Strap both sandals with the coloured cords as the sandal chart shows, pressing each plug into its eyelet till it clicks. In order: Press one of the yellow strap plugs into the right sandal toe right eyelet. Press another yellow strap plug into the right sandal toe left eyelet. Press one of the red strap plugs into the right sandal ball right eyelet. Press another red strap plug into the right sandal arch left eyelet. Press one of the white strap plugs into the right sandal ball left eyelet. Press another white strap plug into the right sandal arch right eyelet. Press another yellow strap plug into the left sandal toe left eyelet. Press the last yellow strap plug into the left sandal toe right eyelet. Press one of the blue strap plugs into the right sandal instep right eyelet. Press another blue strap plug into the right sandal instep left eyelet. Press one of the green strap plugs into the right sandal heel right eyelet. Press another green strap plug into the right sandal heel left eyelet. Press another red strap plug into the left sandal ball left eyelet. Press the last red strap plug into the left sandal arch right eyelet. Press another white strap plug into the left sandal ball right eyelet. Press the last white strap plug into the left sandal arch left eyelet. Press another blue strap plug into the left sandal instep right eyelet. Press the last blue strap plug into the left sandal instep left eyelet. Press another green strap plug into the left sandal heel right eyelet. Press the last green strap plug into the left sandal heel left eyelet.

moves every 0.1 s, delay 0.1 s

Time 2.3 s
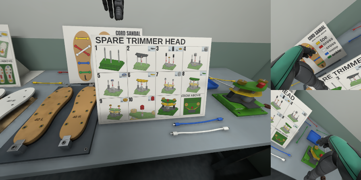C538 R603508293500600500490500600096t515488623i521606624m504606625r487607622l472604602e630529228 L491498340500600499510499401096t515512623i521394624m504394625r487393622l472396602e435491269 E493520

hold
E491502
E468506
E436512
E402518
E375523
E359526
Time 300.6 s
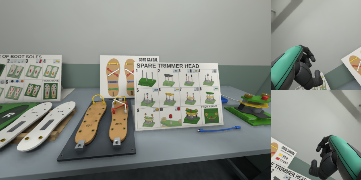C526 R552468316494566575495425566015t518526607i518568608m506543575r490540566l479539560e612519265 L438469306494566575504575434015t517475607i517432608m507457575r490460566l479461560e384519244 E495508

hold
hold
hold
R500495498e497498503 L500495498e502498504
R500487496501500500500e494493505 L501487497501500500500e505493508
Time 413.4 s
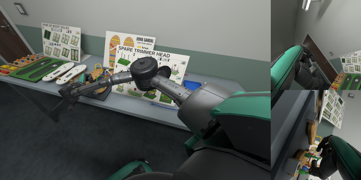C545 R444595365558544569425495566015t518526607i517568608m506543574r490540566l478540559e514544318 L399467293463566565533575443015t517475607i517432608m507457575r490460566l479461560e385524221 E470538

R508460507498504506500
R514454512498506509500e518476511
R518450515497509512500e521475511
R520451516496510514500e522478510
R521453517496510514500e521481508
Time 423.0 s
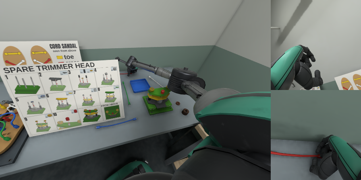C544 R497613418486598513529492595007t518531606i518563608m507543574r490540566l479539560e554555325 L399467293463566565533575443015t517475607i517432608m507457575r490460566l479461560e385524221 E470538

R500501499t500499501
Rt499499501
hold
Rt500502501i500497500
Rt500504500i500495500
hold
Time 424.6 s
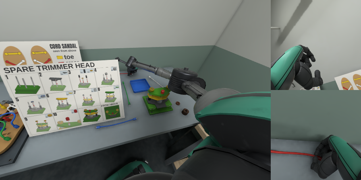C544 R497613417486598514529491595000t518537606i519552608m507543573r490540566l479539559e555555325 L399467293463566565533575443015t517475607i517432608m507457575r490460566l479461560e385524222 E470538

Rt502519488i504482487m500500497l501500497
R500501500m500500497r500500497
R500498500m500500497r500500497l501501498
R500495499m500500497l501501498
R500493499t502517490i504485489m500500497r500500497l500500498
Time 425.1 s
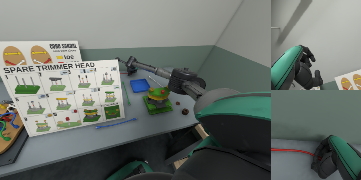C545 R497613417486598514529491595000t518537606i519551608m507543568r490540561l479540555e555555325 L399467293463566565533575443015t517475607i517432608m507457575r490460566l479461560e385524221 E470538

R500492498t501513493i502489492m500500497l500500498
Rt501509496i502492495m500500497r500501497l500500498
Rm500500497r500501497l500501498
Rl500501498
Rm500501498r500501498
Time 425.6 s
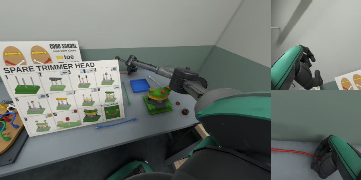C544 R497611417486598514529491595000t518537607i519552608m507543564r490541558l478541552e556555325 L399467293463566565533575443015t517475607i517432608m507457575r490460566l479461560e385524221 E470538

Rl500501499
Rm500502499r500501499
R501499499500499500500r499502499
R505498496499495500500
R511498492498490499500
R517497488498485498500
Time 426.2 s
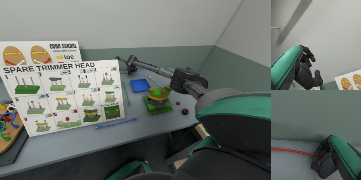C545 R498611416486598512524491597000t518537607i519552608m507545562r490543556l478542551e561554324 L399467293463566565533575443015t517475607i517432608m507457575r490460566l479461560e385524221 E470538

R520497486498482498500
R523497486497481498500t501511494i502489493
R525497490497481498500t501513492i503488491
R529498497497483498500t501515491i503486490
R532499505497485499500t501517490i503485489
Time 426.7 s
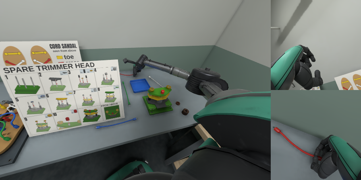C544 R508609410487599505496494600000t518537607i519552608m507545563r489543556l478542551e574552321 L399467293463566565533575443015t517475607i517432608m507457575r490460566l479461560e385524221 E470538

R533499510498487499500t501515491i503486490
R533500512498489499500t501513493i502488492
R533501513499490499500t501515491i503486490
R532501513499491499500t502516490i503485489
R531502511499494499500t502518488i503483487e501497500
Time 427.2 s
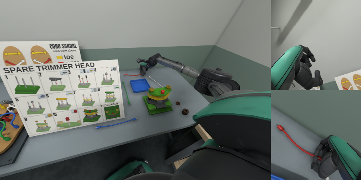C545 R524610414489599498474499596000t518537607i520552608m507545563r489543556l478542551e581551319 L399467293463566565533575443015t517475607i517432608m507457575r490460566l479461560e385524221 E470538

R527503510500496499500t502519488
R522503508i504483487
R515503506t502517489i504484488
R508502503t501516490i503485489
Rt501512493i502489493m500500499l500500499
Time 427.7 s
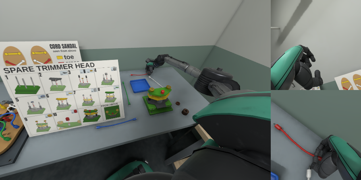C544 R537611419490599497467499594000t518538607i519551608m507545563r490543556l478542551e580551319 L399467293463566565533575443015t517475607i517432608m507457575r490460566l479461560e385524221 E470538

Rt501509495i502491495
Ri502491494
Rm500500501
hold
R500500500
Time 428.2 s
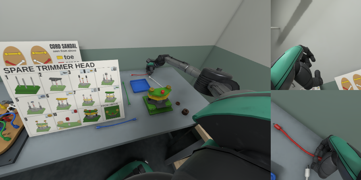C544 R538612419490599497467499594000t518537607i519552608m507545562r489543555l478542550e580551319 L399467293463566565533575443015t517475607i517432608m507457575r490460566l479461560e385524221 E470538

R500502500l501500501
R500503500l500500501
Rt500505497i501497497m499500502r500499502l500500502
Rt500499499i500505499m499498507r501498506l501497504
Rt500495501i499510500l501498506
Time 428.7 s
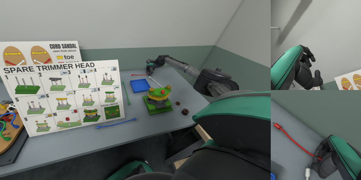C544 R538613419490599497467499594000t518537607i519552608m507545563r489543556l477542551e580551319 L399467293463566565533575443015t517475607i517432608m507457575r490460566l479461560e385524221 E470538

Rt499494500i498510499m500499508r500499504l501499504
Ri499507500m500500505r500500502l500500502
Ri500502500m500499503r500500502l500500502
Rm500500502r500500502
Rt500495500i499504500r500500502
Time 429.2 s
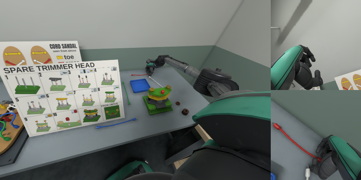C544 R538613419490599497467499594007t517532606i518563608m506543573r490541562l478540557e580551319 L399467293463566565533575443015t517475607i517432608m507457575r490460566l479461560e385524221 E470538

Rt500494502i499505500r500500502l501500502
Rt500495501
Rt500498500r500499501
R500498500i500501500r500499501
R500494500
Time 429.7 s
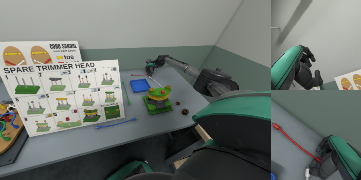C544 R538612419490599497467499594015t517526607i517568608m506543574r490541565l479539559e580551319 L399467293463566565533575443015t517475607i517432608m507457575r490460566l479461560e385524221 E470538

R500487500
R500477500
R499467499
R496456499499501501500
R488456497499502502500
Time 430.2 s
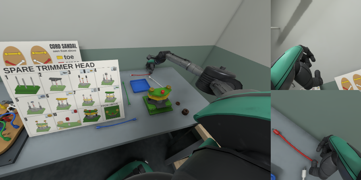C544 R537604419490600498467499594015t517526607i517568608m506543574r490540566l479539560e582548319 L399467293463566565533575443015t517475607i517432608m507457575r490460566l479461560e385524221 E470538

R471469494498505504500
R456488491498507506500e492496505
R448501490498508507500
R451511491498508507500
R462524493498506506500
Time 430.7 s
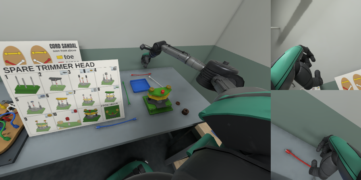C545 R521591416482598496476499597015t517526607i517568608m506543574r490540566l479539560e580544321 L399467293463566565533575443015t517475607i517432608m507457575r490460566l479461560e385524222 E470538

R476532495499504504500
R489531497
R497524499
R500513500
hold
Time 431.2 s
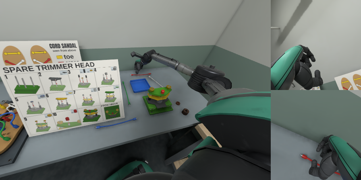C545 R509604414476597496483500598015t517526607i517568608m506543574r490540566l479539560e574550322 L399467293463566565533575443015t517475607i517432608m507457575r490460566l479461560e385524221 E470538

hold
R497505498500502500500t500501500i500499500
R493512496500503500500t500503500
R491515495500503500500t500505498i500495498m500500499r500500499l500500499
R491514496500503500500t500501500i500498500m500500501r500500501l500499500
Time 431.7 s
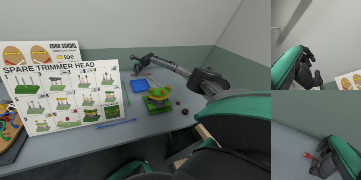C545 R508609413476597497485500599013t517528607i517567608m506543574r490540566l479539560e574552322 L399467293463566565533575443015t517475607i517432608m507457575r490460566l479461560e385524222 E470538

R494509497t500501499i500497499m500501500r499500500
Rt501507497i501492497m500500498r500500498l500500498
Rt500502500i500498500m500500501r499500500l500501500
Rt501503499i501496499m500500499r500500499l500500499
Rt500497502i500502502m500500502r500500502l500500501
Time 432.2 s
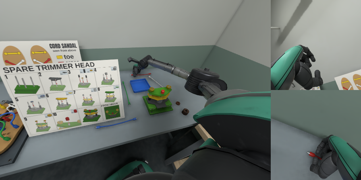C545 R506612412476597497488500599004t518533605i518561606m506543573r490540565l478539559e572553322 L399467293463566565533575443015t517475607i517432608m507457575r490460566l479461560e385524222 E470538

Ri500501501
Rm500500501r500500501
R500501500
R500502500
R500503500
R500503500
R500503500
